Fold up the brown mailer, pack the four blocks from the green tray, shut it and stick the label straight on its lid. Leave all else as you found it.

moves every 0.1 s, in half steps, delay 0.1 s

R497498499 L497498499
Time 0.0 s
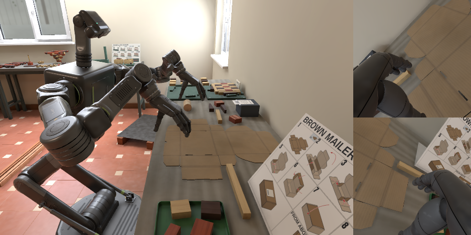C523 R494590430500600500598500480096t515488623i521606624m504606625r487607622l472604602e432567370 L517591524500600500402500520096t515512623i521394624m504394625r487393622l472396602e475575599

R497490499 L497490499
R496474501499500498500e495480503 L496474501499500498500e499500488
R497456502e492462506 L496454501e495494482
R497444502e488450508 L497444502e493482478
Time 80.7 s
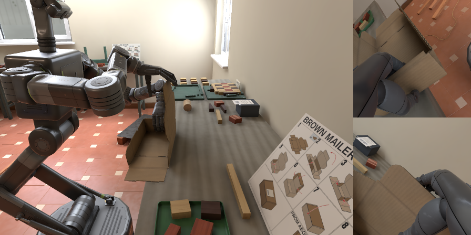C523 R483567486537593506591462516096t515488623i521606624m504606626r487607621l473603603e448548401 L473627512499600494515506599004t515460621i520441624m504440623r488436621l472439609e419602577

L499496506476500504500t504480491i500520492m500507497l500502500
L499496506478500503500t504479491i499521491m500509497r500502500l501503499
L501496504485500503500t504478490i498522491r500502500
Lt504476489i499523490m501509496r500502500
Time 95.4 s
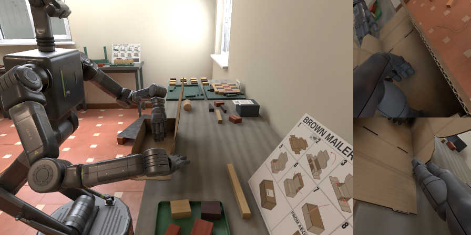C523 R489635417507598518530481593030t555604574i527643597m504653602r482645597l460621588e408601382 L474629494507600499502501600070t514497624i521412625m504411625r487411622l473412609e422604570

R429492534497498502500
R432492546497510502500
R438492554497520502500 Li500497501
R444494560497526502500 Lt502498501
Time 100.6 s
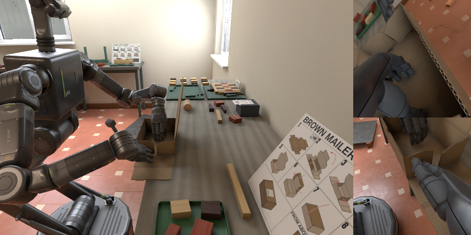C523 R448625431452581534567508574029t555604574i527642599m504654602r482644598l461621588e389601371 L474629494507600500502500600066t515493625i521413625m504411625r487411622l473411609e422604570

R449496421498506487500i500499500
R446512442492514474500i500499500e381490492
R446528464490520461500i501503496e357520532
R447540478487526453500e344532563
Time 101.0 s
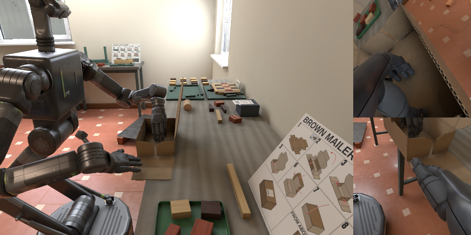C523 R438627416468588536572498569027t555604574i526638603m504654602r482644598l461621588e367595363 L474629494507600500502500600066t514493625i520413625m504411625r487411622l473411609e422604570

R451544488485528450500
R451548492487528449500i500504495
R452548494487528449500
R452550494486528447500
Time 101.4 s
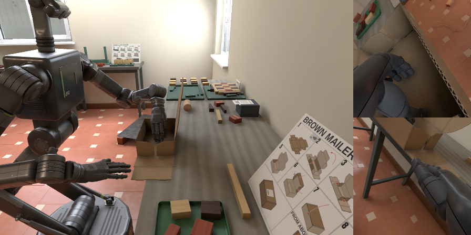C523 R429636413510595530580474555029t555604574i527641601m504654602r482645598l461621587e334601380 L474629494508600500502500600066t514493625i520413625m504411625r487411622l473411609e422604570

R465538495487522460500i500499500
R483522497492512481500i500503496
hold
hold
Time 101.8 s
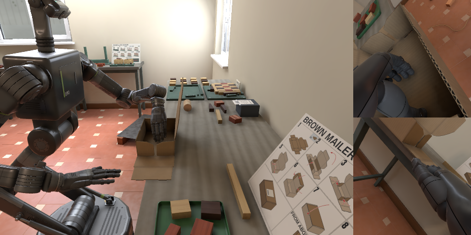C523 R423642411535591521579459546028t555604574i526640602m504654602r482644598l461621587e315600403 L474629494508600500502500600066t514493625i520413625m504411625r487411622l473411609e422604569

hold
hold
Ri500499500
Ri501503496
R504500502i501503496
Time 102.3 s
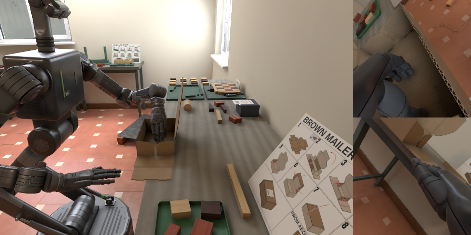C523 R423642411535591521579459547028t555604574i526640601m504654602r482645598l461622587e315600403 L474629494508600500502500600066t514493625i520413625m504411625r487411622l473411609e422604569

hold
hold
hold
R514528507
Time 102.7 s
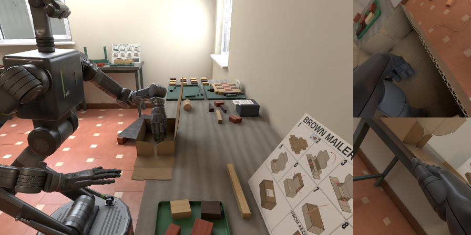C523 R424643412535591521579459547028t555604574i527640601m504654602r482645598l460622587e315600403 L474629494508600500502500600066t514493625i520413625m504411625r487411622l473411609e422604569

R530554511
R547552512l499502497
R558534511
R569514509
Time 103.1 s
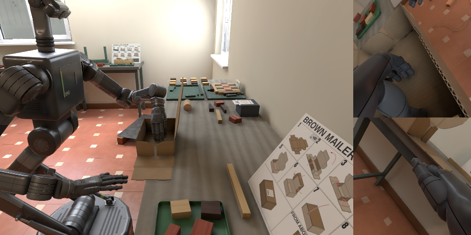C523 R430651413535591521579459547028t555604574i527640601m504654602r482644598l460622587e321606404 L474629494508600500502500600066t514493625i520413625m504411625r487411622l473411609e422604569

R569498506e558534489
R548470503500498500500i500503496l500502497e540518485
R523446499500492500500e521500474
R519436492499484498500
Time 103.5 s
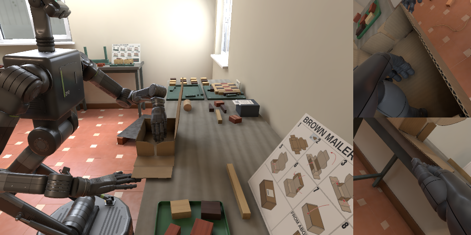C523 R442649414534591522578460548028t555604574i526640601m504654602r482645598l460621587e332612401 L474629494508600500502500600066t514493625i520413625m504411625r487411622l473411609e422604569

R527438489500476500500
R535440488500468500500
R542442491500464500500m500501499
R545444498502462499500
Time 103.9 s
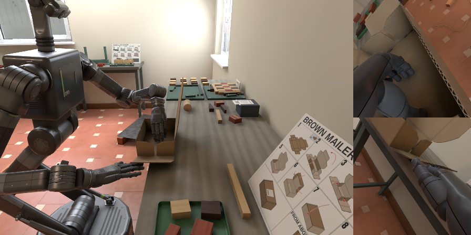C523 R447636412530591527567459562028t555604574i526640601m504653603r482645598l461621587e340610389 L474629494508600500502500600066t514493625i520413625m504411625r487411622l473411609e422603569

R545446506502460499500i501504494m500501498
R547448512503460498500i501504494m500500499
R547450519503460498500i501504493m500502497
R546454525504460499500i500504493m500501498
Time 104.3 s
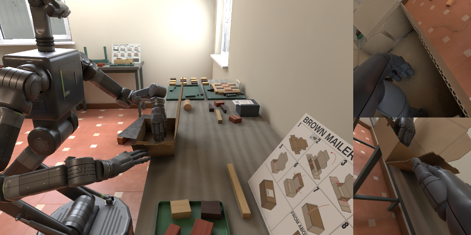C523 R456626414522591536547458578028t555604574i527641600m504652603r482645598l461621587e359607376 L474629494508600500502500600066t514493625i520413625m504411625r487411622l473411609e422603570

R547458531502460499500i500500499m500501498
R543466538502466499500m500501499
R537472547504470499500m500501500
R532476558504472499500i500504495
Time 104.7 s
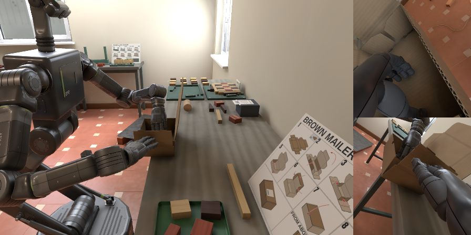C523 R463619419513590541527457586027t555604574i526640602m504652602r482645598l461621587e380604372 L474629494507600500502500600066t514493625i520413625m504411625r487411622l473411609e422603570

R527480557503476498500m500501499
R516488538502486499500m501502497
R507496514
Ri500499500
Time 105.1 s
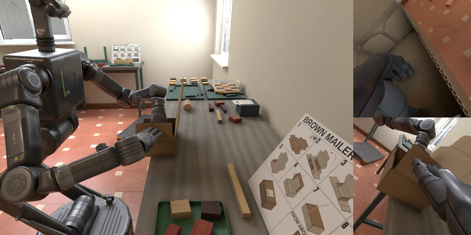C523 R468615430506589545511454588028t555604574i526641600m505653602r482645598l460622587e393604376 L474629494507600500502500600066t514493625i521413625m504411625r487411622l473411609e422603570

R501500502500500500500i501503496m500501500
Ri501503496
Rt503498501i500503496m499498502l500502498
Rt519481512i498494506m499495505r501498502
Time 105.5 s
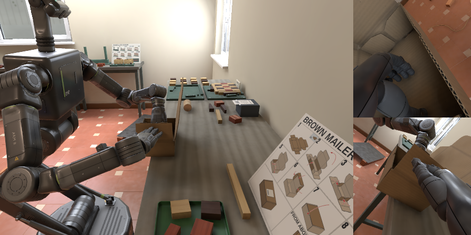C523 R468615430506589546511454588029t555604574i527640601m505654601r482645598l460622587e394605377 L474629494507600500502500600066t514493625i520413625m504411625r487411622l473411609e422603569

Rt522453530i496480516m499480516r502489510l501499501
Rt500425544i496476518m500463521r504479517l505492509
Rt456410539i497476514m500465515r504475517l508488512
Rt441429521i498485507m500475507r503476513l509488511
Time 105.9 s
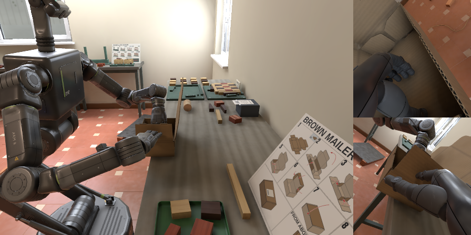C523 R468615430506589546511454588060t572546612i522618619m504625621r485629611l464618591e394605377 L474629494507600500502500600066t514493625i520413625m504411625r487411622l473411609e422603569

Rt459459504m500487503r502481508
Rt483481497m500493502r501487505l503494504
Rt492493498m500496501r501495502l502496503
Rt494497499r501500500l502497502
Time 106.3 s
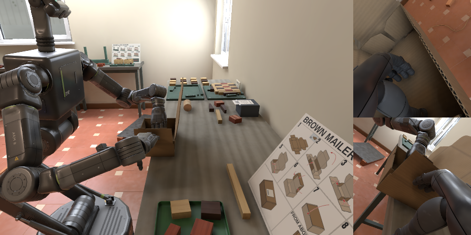C523 R468615430506589546511454588096t521489624i521606624m504606625r487605622l471607600e394605377 L474629494507600500502500600066t514493625i520413625m504411625r487411622l473411609e422603569

Rr500502499
R504492509503494501500t498505501i500490501m500495500r500496499l500496503
R511478519504482499500t499511501i500485501m500490499r499490500l500493504
R515466536507478500500t500511501i500485501m500489500r500488500l500492504
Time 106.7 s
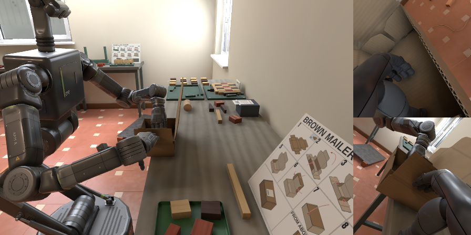C523 R468614431505588547509453588095t515491624i521599625m504601626r488603622l472603603e395604377 L474629494508600500502500600066t514493625i520413625m504411625r487411622l473411609e422603569

R514462553507488500500t500512500i500487500m500488500r500488500l501491504
R510468561510496500500t500511500i500487500m500488500r500488500l500491503
R509480559509500499500t500512500i500488500m500488500r500488500l500492502
R510492554507500500500t500512500i500488500m500488500r500488500l500490501
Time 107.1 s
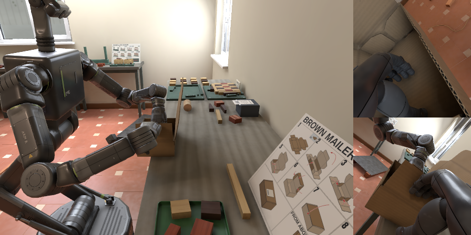C523 R471607441501585552501448585062t515506624i521581625m504584625r488587622l472590608e403604382 L474629494507600500502500600066t514493625i520413625m504411625r487411622l473411609e422603569

R510500551t500511500i500490500m500488500r500488500l500487500
R508508548t500510500i500495500m500495500r500488500l500487500
R505518543497500499500t500509500i500497500m500495500r500495500l500494500
R503526537t500507499i500496500m500498500r500496500l500495500
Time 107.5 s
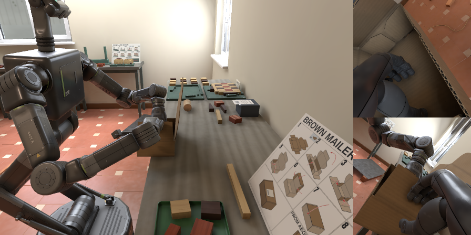C523 R472607451501584554501446584036t515519625i521569625m504571625r488572622l472575609e406607387 L474629494507600500502500600066t514493625i520413625m504411625r487411622l473411609e422603569

R502528528496502501500t502521494i500489497m500493498
R504534519500502500500t503532488i500484495m500490497
R503544515510500500500t500497501i500504501m500501501
R499546520512500499500t499492503i500509502
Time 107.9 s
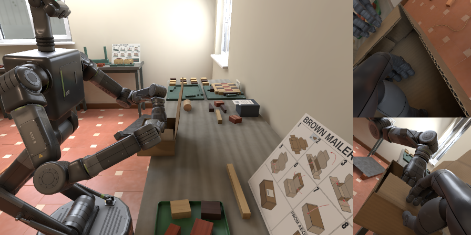C523 R473611455501585553502447585017t516531622i521562623m504564623r488570622l472572609e406608390 L474629494508600500502500600067t514495625i520415625m504411625r487411622l473411609e422603570

R498540526498500501500t499485505i500511503
R501528519487500502500t499492502i500507501m500503501 Lt501497500
R502522513481500501500 Lt502494500i501500501m500501500
R500524510477500501500i500501500m500499500 Lt502492500i501502501
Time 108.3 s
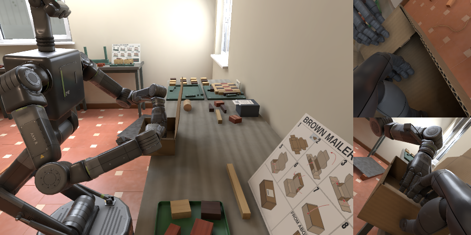C523 R473618458501585553502447585039t514518625i521573626m504572626r488570622l472572609e405611392 L474629495507600499502501600071t513497624i520412625m504411625r487411622l473411609e422604570

R500526507470500501500t501505500i500499500m500499500l500499500 Li501501501
R499528506462498501500t501512498i500495499m500498499r500499500l500496500 Lt501495500
R499526503458496502500t502514498i500494499m500497499 Lt501497500
R498524504455494502500m500497499r500498500 Li501500500m500499500
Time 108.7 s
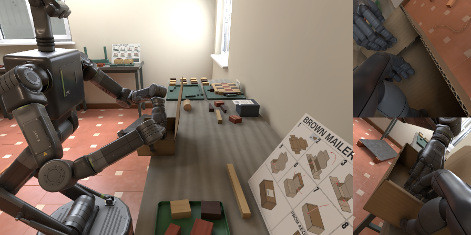C523 R473622459501595533501467595036t514521625i521572626m504572625r488570622l472570609e408608391 L474629495507600499502501600068t514495624i520412626m504412625r487411622l473411609e422604570

R498524504458492502500t501510498i500495499m500497499 Lt501499501
R498520504460492501500t501509498i500495499m500497499
R498516501464492500500t501509498i500495499r500498500 Lt501499500i500499500
R497510499470492499500t501509498i500495499m500499500l500499500
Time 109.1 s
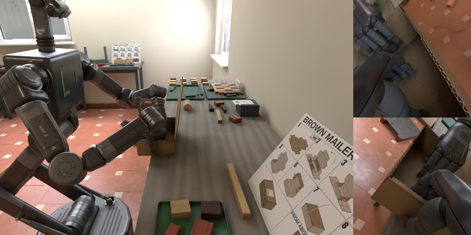C523 R472626458500600504496496600026t515527624i521568625m504568624r488569622l472568609e416603392 L474629494507600499502501600068t514495625i521413625m504411625r487411622l473411609e422604570

R497508499482492498500
R496508498488492501500t500507499i500497500r500499500
R497508495491492501500t500505499i500499500
R497510495494494502500t499503499i500499500m500501500r500499500
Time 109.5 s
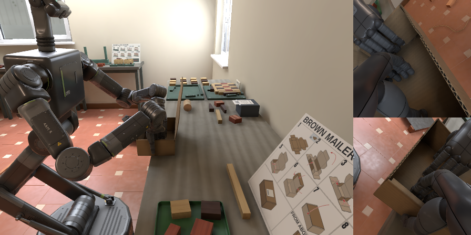C523 R472626458501600492490508599026t515527624i521568625m504568624r488567622l472567609e420600393 L474629495507600499502501600068t514495624i520412625m504411625r487411622l473411609e422604570

R497510495496496501500t499501500i500499500
Rt499500500i500499500m500501501
R498506497t499502500i500498500r500499500
Ri500497500m500499500
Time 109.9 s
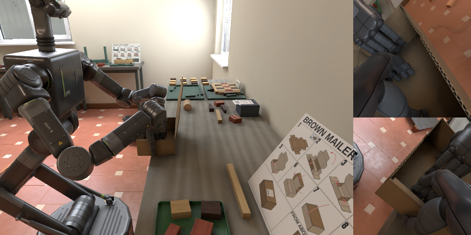C523 R472627458502599490488510599029t514527624i521571625m504570625r488566622l472567609e421600394 L474629495507600499502501600068t514495624i520412625m504411625r487411622l473411609e422604570

Rt500505499i500494499m500498499
R499506491t502518495i500487497m500494498r500497499
R499506488t502521494i500485496m500494498
Rt502522493i500484496m500493498r500497499
R499506491501500502500t502521493i500483496m500492498r500497499l500499500
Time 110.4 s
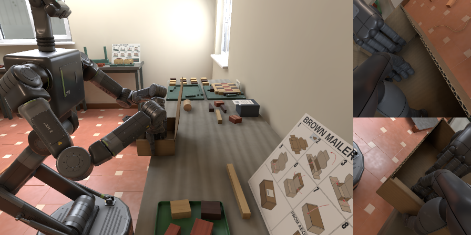C523 R472627457502600490488510599024t514529623i521569625m504568624r488564621l472567609e421600393 L474629495507600499502501600068t514495624i520412625m504411625r487411622l473411609e422604570

R499504491508500502500t502521493
R499502488516500502500t502522492i499483495r500497499
R499502488521500503500t502524492i499483495m501493498l501498500
R500500490522500504500t503523491i499482494m501492497r500498500l501497500
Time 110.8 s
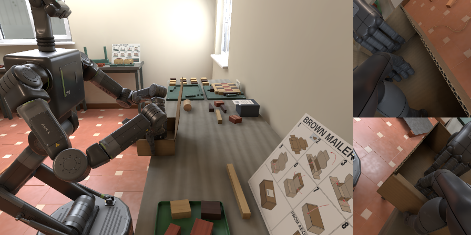C523 R472627456501600498488502599016t514534622i521566625m504564624r488562620l472566609e419601392 L474629495507600499502501600068t514495624i520412625m504411625r487411622l473411609e422604570

R502498492524500503500t503522492i500482494m500492497
R501498494524500503500t504521492i500483494m500492497l500498500
R501496494526500502500t504521492i499485495r500498500l500498500
R499496496524498503500t504522490i499485494m500494498l500497500
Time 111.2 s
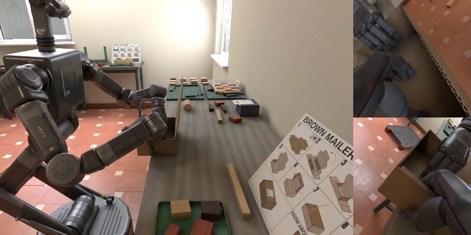C523 R472627455498599515489485598004t514540622i521560624m504558622r488560620l473563609e415603390 L474629494507600499502501600068t514496624i520413625m504411625r487411622l473411609e422604570

R499496498516498502500t503523490i499483494m500493498r500498500
R500496500t504523489i499481492m500491496r500498500l500497500
Rt504525488i499480491r500498499
Rt504527487i499479491m501490496r500497499l500498500
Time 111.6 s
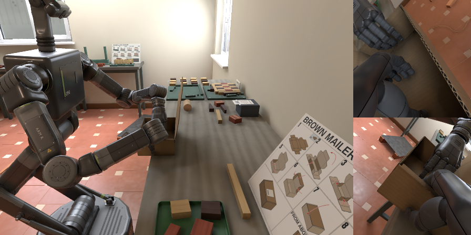C523 R472627455497597524488476596004t514540622i520560625m504558623r488558621l473560609e413604390 L474629494507600499502501600068t514495624i520413625m504411625r487411622l473411609e422604570

hold
R501496502502498506500t504526488i497483493
R503496501502496518500t502520491i497486494m500492496r500499500
R506496501502492525500t502516494i498488496m500493497
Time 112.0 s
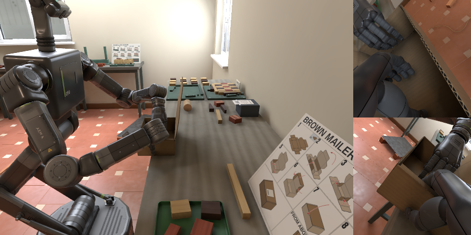C523 R472627455494597524488476596004t514540622i521560625m505558624r487557620l473558609e413604390 L474629494507600499502501600068t514495624i521413625m504411625r487411622l473411609e422604570

R508498502504492527500t502513495i500487495m500494497
R510498500503492529500t502512496
R510498500503492529500t501511497i499488496m500496498
R507500500501492523500t500510497i499489496
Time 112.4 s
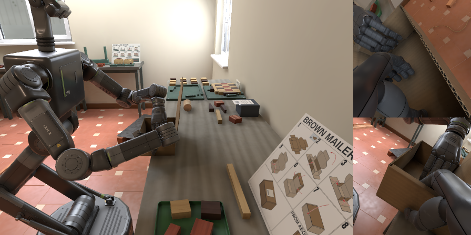C523 R473627455474593524488472595005t515539623i522560625m504557623r487556620l473558609e420602395 L474629494507600499502501600068t514495624i520413625m504411625r487411622l473411609e422604570

R504508499t500510497
R502514499i499490496
R502520499t499509497r500501501
R502526499
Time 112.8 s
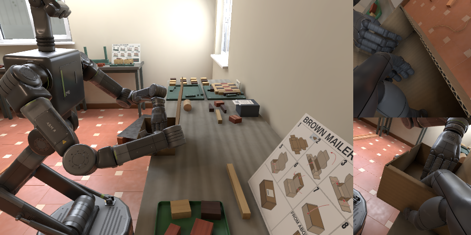C523 R473627455467591524487470595005t516539623i521560625m504557623r487556620l473558609e424600398 L474629495508600499502501600068t514495624i520412625m504411625r487411622l473411609e422604570

R500530500
R500532500t500512495i500492497m500500501r500499500
hold
R499524498 L497500502
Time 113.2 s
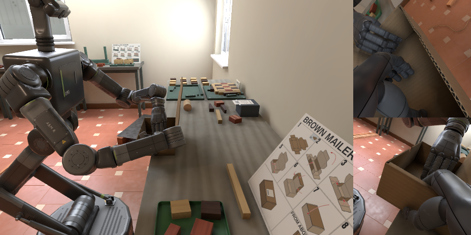C523 R474628455469592524486470594004t518540623i521560625m504558624r487557621l472558609e424600398 L474629495508600499502501600068t514495624i520412625m504411625r487411622l473411609e422604570

R497514499498502504500r500499500 L494462502
R496504501498502504500 L491422501t501500500
R496494501498500501500 L486400500t500502500i501499500
R496490501 L480404509
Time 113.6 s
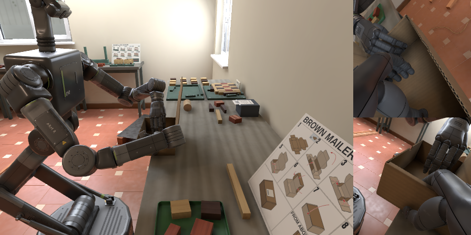C523 R474628455469592523486472595004t518540622i521561625m504558624r487556621l472558609e424600398 L473619495507600500502500600068t515494624i521412625m504411625r487411622l473411609e424601570

R496490501500500500500 L480414528t500501500i500499500
R503494501 L484428552
R512496499 L491450576
R523498501 L497470592e477486555
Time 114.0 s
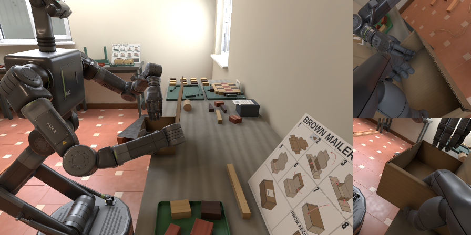C523 R474627454469592523486472595004t518540622i521561625m504558625r487556621l472558609e424600397 L469602502507600500502500600070t515496624i521411625m504411625r487411622l473411609e428595574

R533498502 L498480596
R539498500 L499480595
R544496497502502499500 L500478597
R545498498 L501482579
